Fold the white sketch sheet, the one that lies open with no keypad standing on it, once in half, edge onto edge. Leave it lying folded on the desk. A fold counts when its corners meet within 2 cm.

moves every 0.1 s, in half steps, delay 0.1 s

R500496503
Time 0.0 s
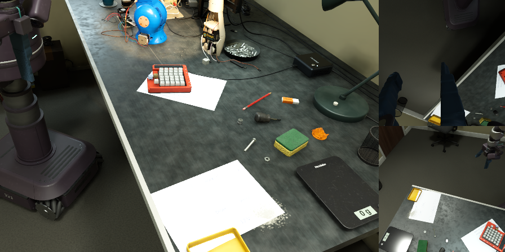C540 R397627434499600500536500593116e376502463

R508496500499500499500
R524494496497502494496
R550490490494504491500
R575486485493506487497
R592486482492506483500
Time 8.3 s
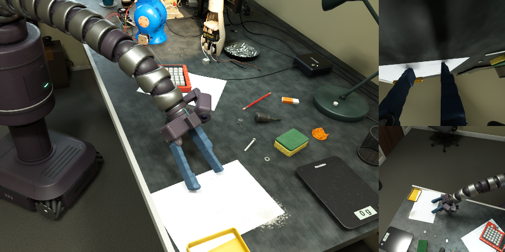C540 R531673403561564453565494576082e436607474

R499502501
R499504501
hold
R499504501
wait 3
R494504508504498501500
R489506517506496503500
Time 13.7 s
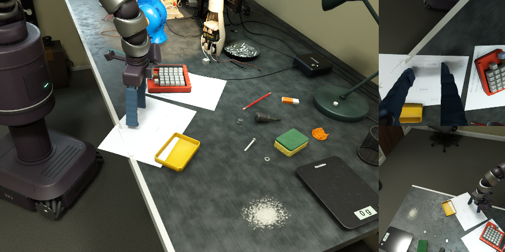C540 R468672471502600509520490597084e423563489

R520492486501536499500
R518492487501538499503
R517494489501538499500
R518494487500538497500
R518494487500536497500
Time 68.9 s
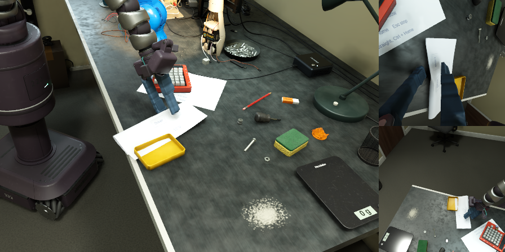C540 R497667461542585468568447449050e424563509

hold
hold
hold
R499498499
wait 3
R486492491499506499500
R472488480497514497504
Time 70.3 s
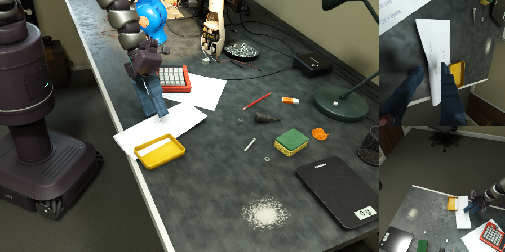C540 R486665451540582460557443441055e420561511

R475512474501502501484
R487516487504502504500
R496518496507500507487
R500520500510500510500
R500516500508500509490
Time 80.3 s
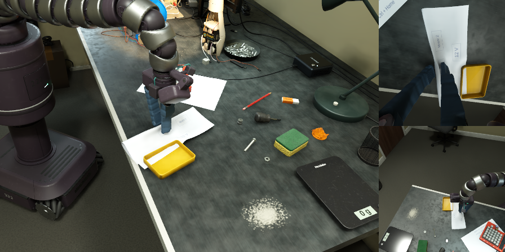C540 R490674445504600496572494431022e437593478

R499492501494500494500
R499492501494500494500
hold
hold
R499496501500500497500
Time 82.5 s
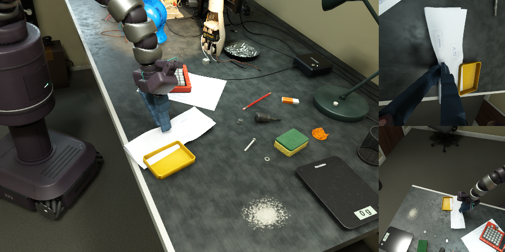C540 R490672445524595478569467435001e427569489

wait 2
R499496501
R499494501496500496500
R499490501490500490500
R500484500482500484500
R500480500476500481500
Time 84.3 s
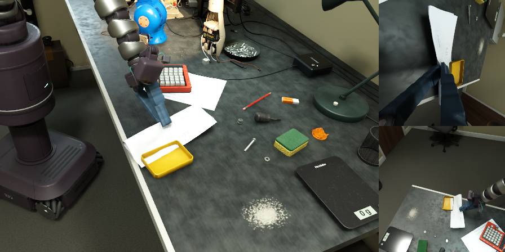C540 R491667444545577454557436449000e422566508

R494496506
R493498507497500497500
R494498508496500496500
R494496508
R494496506499500499500
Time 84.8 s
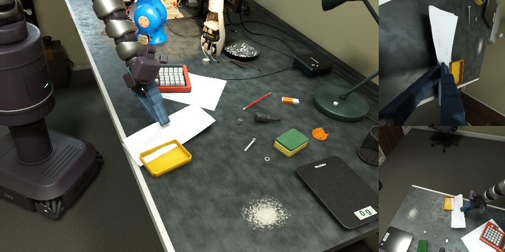C540 R489668446546575452556433450000e421567512

hold
hold
hold
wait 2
R497500503
R496506504500500497500
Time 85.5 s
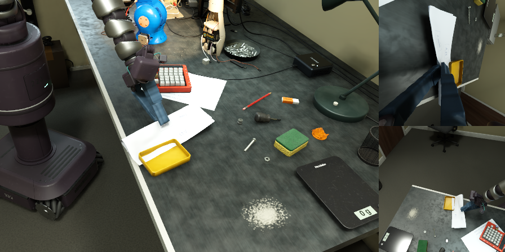C540 R489668446547574452556433450000e421567512

R494512506501500496500
R494514506503500497500
R494510506503498497500
R496506504504498499513
R499500504507500504500
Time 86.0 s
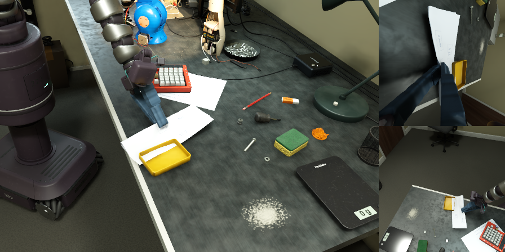C540 R488672447548574454554433449000e421569511

R500492503510500510530
R500484500514500514500
R496480499518500519517
R497472500520500520500
R493466501518500521500
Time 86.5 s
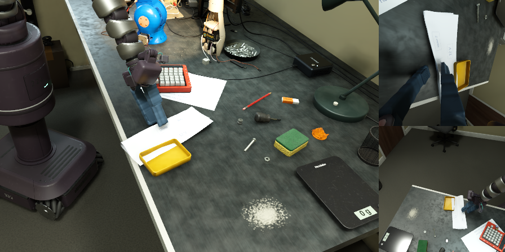C540 R488669448538585464562447441041e420561498

R490470501514500517500
R484478498511500511493
R475478497513500513500
R466472494514500514489
R455478494514500517500
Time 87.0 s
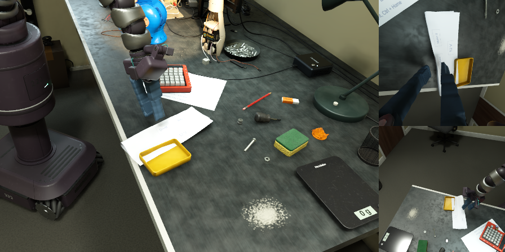C540 R483662447526594477568465436031e419558491

R451484493511500514496
R456490495510502510500
R469492497507502507500
R483496500503500506500
R494496500
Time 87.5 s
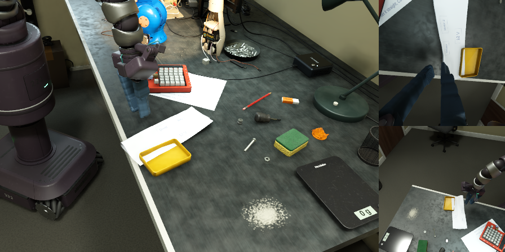C540 R473660445516598486571478433024e416556486

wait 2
R500496500
hold
R500496500
R500496500
R500496500
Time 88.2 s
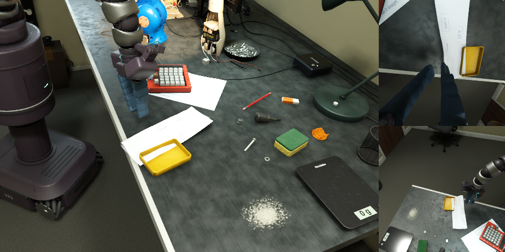C540 R473660445515598485571479433024e416556486

hold
hold
R493502487504502504500
R487508473508506509497
R479518459511508511500
R475524449513510513500
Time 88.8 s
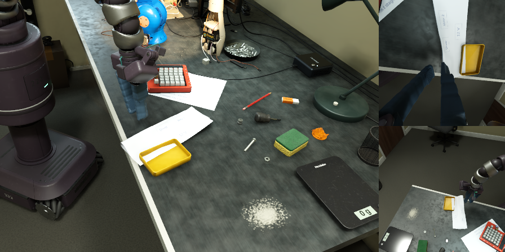C540 R471661441511599490570485430021e419562480

R480530460510508510500
R489536477506504506500
R494536491501502504500
R499530499
R499526504
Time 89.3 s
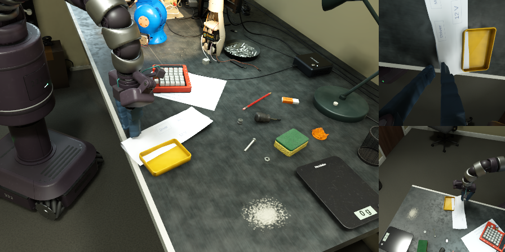C540 R468670433503600497567495426021e423574472

R496524504
R497518503
R497514506
R497510506
hold
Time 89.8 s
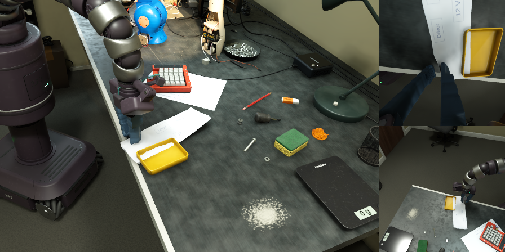C540 R467676433504600496567494426021e423576472

hold
R497500503
R497488503
R499472504
R501458507
R508452514
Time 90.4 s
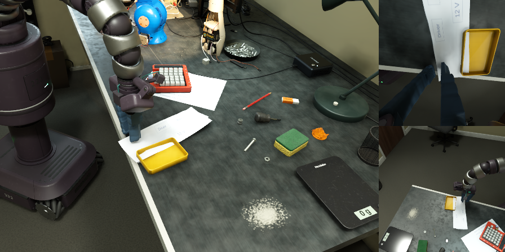C540 R467673434504600496567494426021e423574473

R524452533497500497500
R541454553496500496500
R555466570496500496500
R565480574
R558488564499498499500
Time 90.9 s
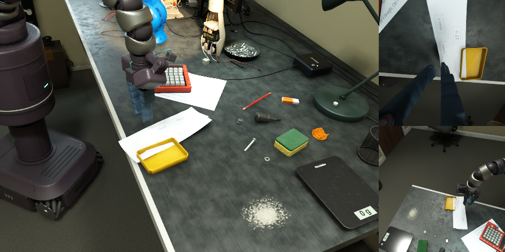C540 R478662447506600493567491426021e425566482

R546494550499498499500
R541496544497500497500
R539496543
R539494543
R539494543500500497500
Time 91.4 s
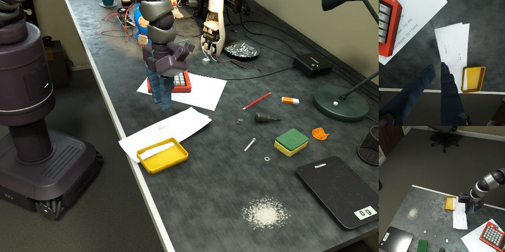C540 R491661460507599491567488426021e434569493

R538496544
R539494546497500497500
R541496544
R538496541
R521498524
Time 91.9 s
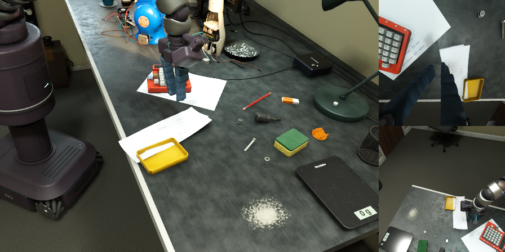C540 R502661472509599489566486426021e441573501

hold
hold
hold
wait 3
R497498500
hold
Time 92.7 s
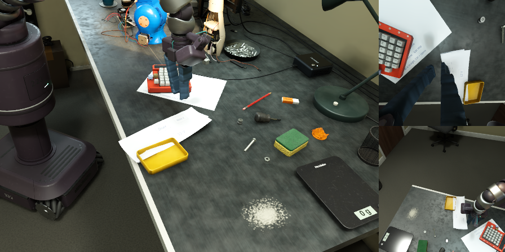C540 R504661474509599490566486426021e442575503

hold
R499496501
hold
R492496494
R480498480501500501500
R466502463504500501500
R452506446506500503500
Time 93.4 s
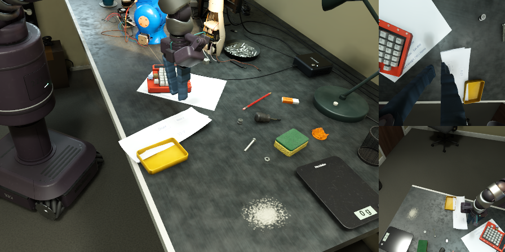C540 R501662471508599490567487427021e440574499

R444506437506500506500
R444510437506500506500
R449516446506500506500
R461524460
R473530473
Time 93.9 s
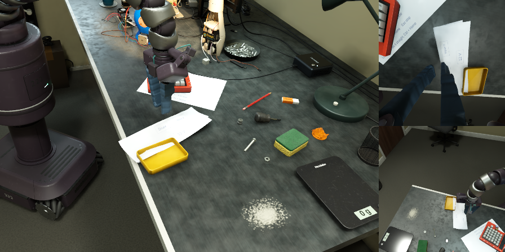C540 R487665455504600496567494426021e434575486

R485528487
R494526494
R497522500
R494520503
R496516504
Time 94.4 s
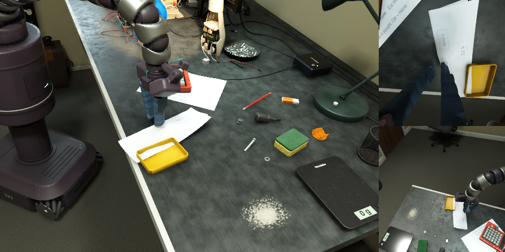C540 R484673452504600496567494426021e434577485

R497514503500500500500
R499510501
R499504501
hold
hold
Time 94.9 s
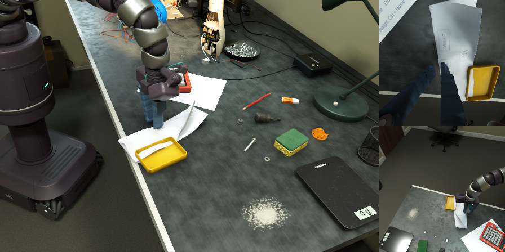C540 R484676452504600496567494426021e434578485

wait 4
R500496503
R501486504
R503468506
R504456510
R511452523
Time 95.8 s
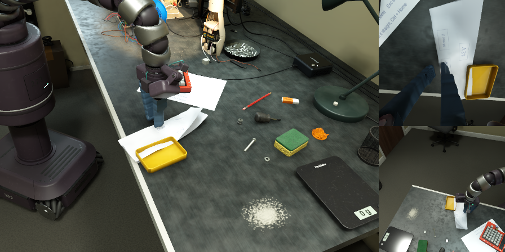C540 R484672453504600496567494426021e433575486

R521456538500500500500
R535464550499500499500
R546472555
R553484557
R553494557
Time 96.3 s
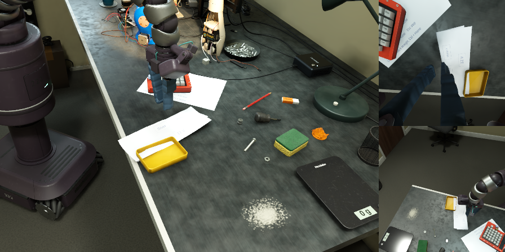C540 R494662465505600495567493426021e439575495

R548496546
R532498533
R517496520
R503500506500500500500
hold
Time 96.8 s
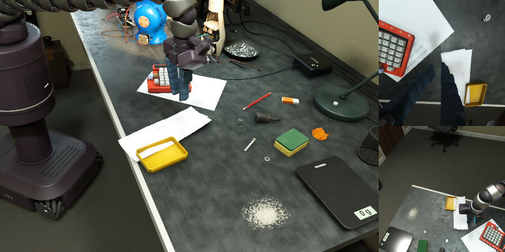C540 R503662474505600495567493426021e446587500

hold
hold
hold
R496498501
R494498503
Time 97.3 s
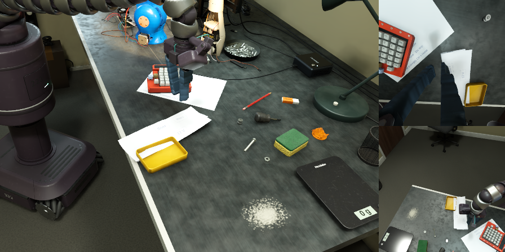C540 R503663474505600495567493426021e446587499

hold
hold
hold
hold
R506502492497500497495
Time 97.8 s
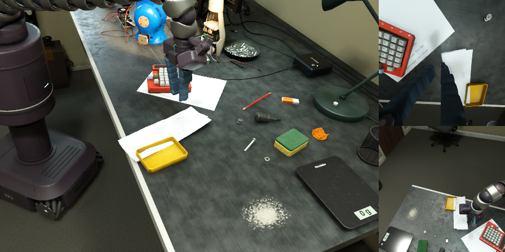C540 R503663474505600495567493426021e446585500

R516510482493500493488
R528520472490500490500
R536524465487500487500
R529532469487500490500
R521530479492500491500
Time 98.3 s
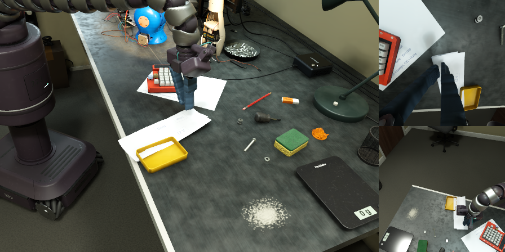C540 R509668468511599488566483427007e447588499

R509530492494500494500
R503528497497500497503
R499516501499500499503
R499510501
R494500506501498499497
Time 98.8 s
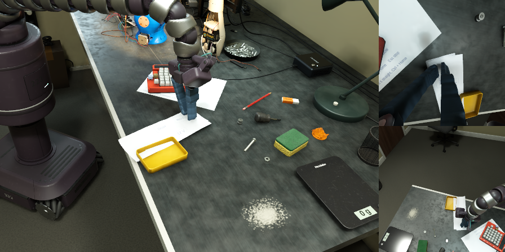C540 R511676466513598484566479427010e447591500

R490500510503496500500
R482500515503494503500
R474500522504490504500
R472500525506490506500
R474500522506490506500
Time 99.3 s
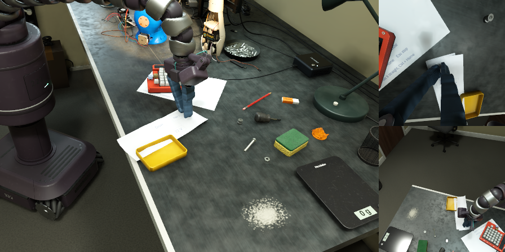C540 R507676470513598487570482431005e445585500

R479500518504492504500
R487500513503496503504
R493494507503498503500
R497486503503500503512
R499478501503500503500
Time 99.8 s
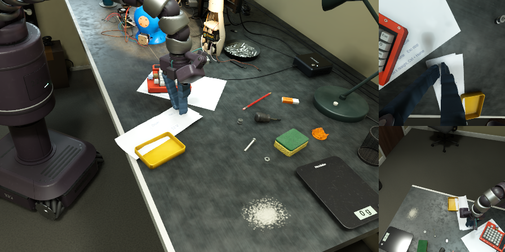C540 R504675473510599491574487434016e443581500

R501474501503500503521
R500478500504500504500
R497486500506500506521
R500486500504500504500
R499490501503500503500
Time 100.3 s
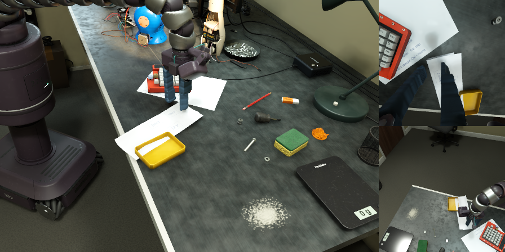C540 R504670473507600494574491434048e445585499

hold
hold
hold
hold
hold
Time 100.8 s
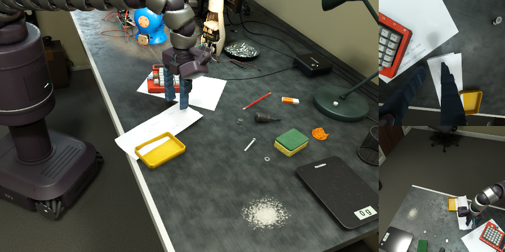C540 R504670473505600495574493433048e446587498

R500494500
hold
hold
hold
R499504501
R497512503501498501500
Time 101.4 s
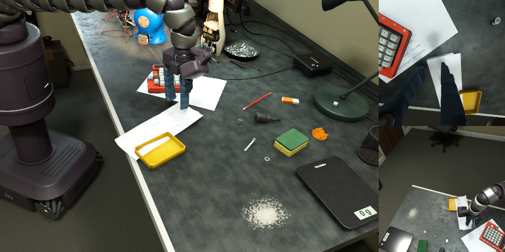C540 R504670473506600495574493433048e446588498

R497520503
R497522500501500501500
R497514500
R497508500500500500497
R499500501500500500500
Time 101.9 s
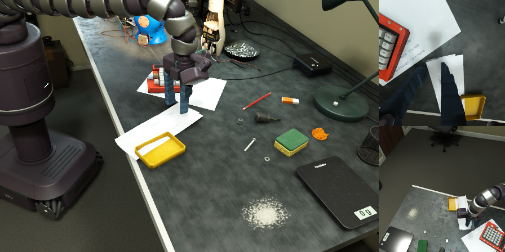C540 R504675473504600496575495434048e447593497

R497500503501500501495
hold
R497496500500500500495
R497494500499500499500
R494498503497500497495
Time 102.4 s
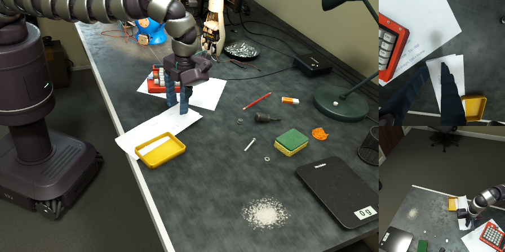C540 R504675473504600497575495434037e448597497

R496494504496500496500
hold
hold
R497498500499500499500
hold
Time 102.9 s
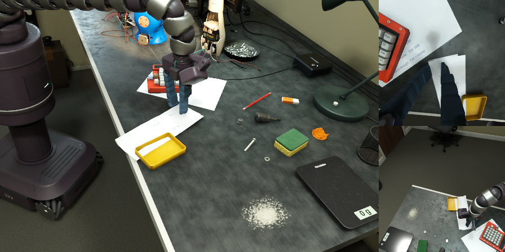C540 R504676473505600495575493434032e446588499

R499496501500500497497
hold
R497496500500500500500
hold
R499498501
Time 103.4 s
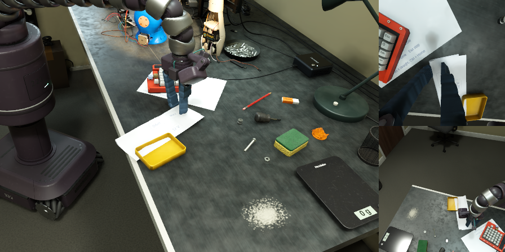C540 R504676473506600494575491434029e445586499

hold
hold
hold
R500498500503500503500
R499500501504500504500
R497502500500500500500
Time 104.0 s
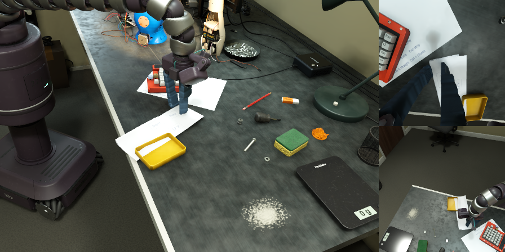C540 R504676473505600496575494434029e447590498

R494498503496500496496
R494498506493500493500
R493498507492500489492
R493498507492500489500
R491498506492500491496
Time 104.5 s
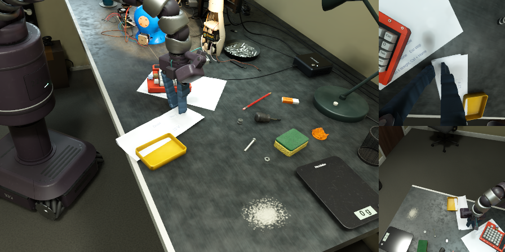C540 R503676474511599491574486435021e443580501

R494498506492500491500
R494498506494500491500
hold
hold
hold
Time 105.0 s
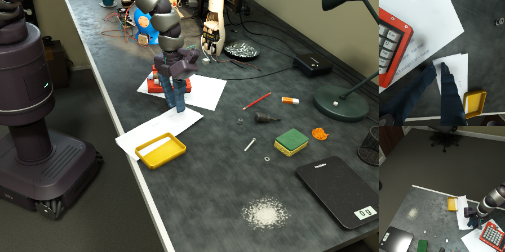C540 R502676475517598486573478436017e439573505

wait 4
R500494497496500496500
R504492496494500494508
R506492494501500501500
R507494493508500509500
R509498492513500513500
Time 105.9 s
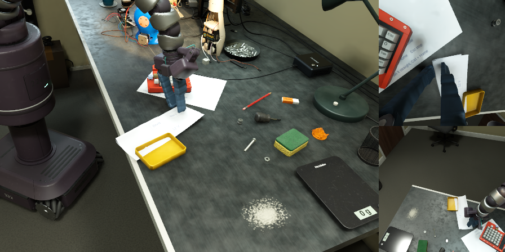C540 R502675474518597485573477436025e439573505

R507498493511500514505
R501502496508500511500
R499504499507500507500
R497504500506500506500
R496504501
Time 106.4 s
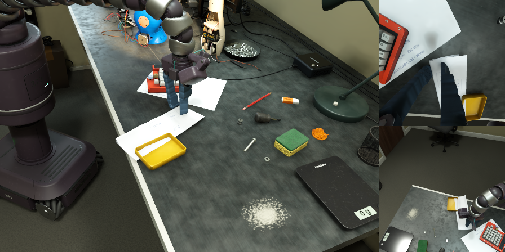C540 R504676473507600494575491434030e446588498

hold
R494504506499500499497
R493504507496500496500
R491504508493500493494
R491504508493500490500
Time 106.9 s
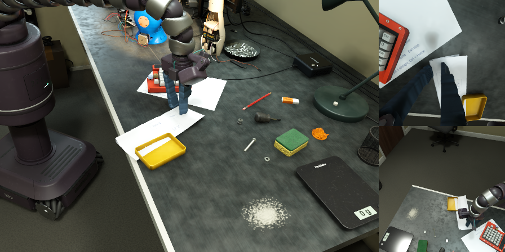C540 R504676473507600493575490434027e445585500

R491504508493500490496
R491504508494502494500
R493504507496500496500
hold
hold
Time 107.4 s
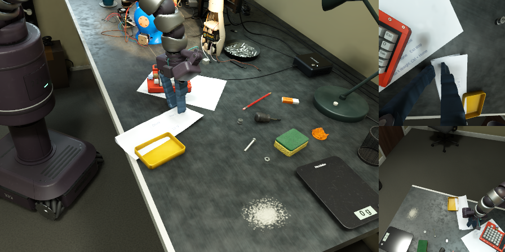C540 R502676474514598487574481435021e440576504

hold
R497504503503500500497
R497504503501502499500
R496504504497502497500
R494504506493500493495
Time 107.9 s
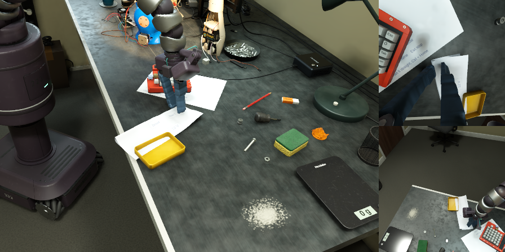C540 R502676475516598486573479435019e439574505

R493504507492500489500
R494504506490500487495
R494502506492500489500
R494502503496500493500
R494504503497500497500
